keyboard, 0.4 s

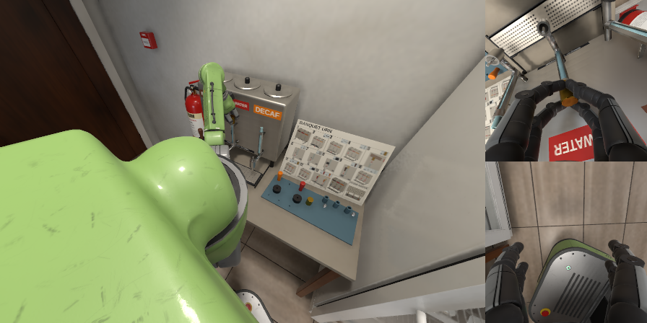R 287 1064 -179, 5 99 -14, -52 -9 -85, 126, tips 18 -74 147, 18 74 147, -18 74 147, -18 -74 147. L -52 449 729, 23 90 37, -54 -19 82, 0, tips 20 5 145, 18 -8 144, -18 -5 146, -18 13 148. Base. Head 58 46. Camera 1500, 0 72 70, 100 0 0

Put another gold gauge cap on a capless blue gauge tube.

L> f1 i10 e38 j16 thumb 0 4 2 index 0 -5 2 middle 0 -5 2 ring 0 5 2
